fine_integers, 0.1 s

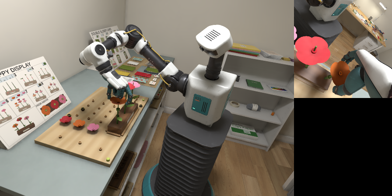R 388 -307 201, 1 -2 -100, -32 95 -2, 73, tips 15 3 125, 24 92 125, 6 92 125, -10 41 63, -21 40 57. Base. Camera 934 154 618, -76 -44 -49, -55 83 11
38763,-30745,20124,-5059,30921,-288,7348,1490,341,12462,2353,9210,12543,638,9168,12544,-964,4084,6346,-2103,3982,5737,0,0,0

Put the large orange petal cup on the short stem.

38644,-30817,19452,-5062,30952,-298,7271,1578,349,12462,2349,9245,12541,640,9003,12542,-964,4084,6446,-2073,3986,5752,3,4,6
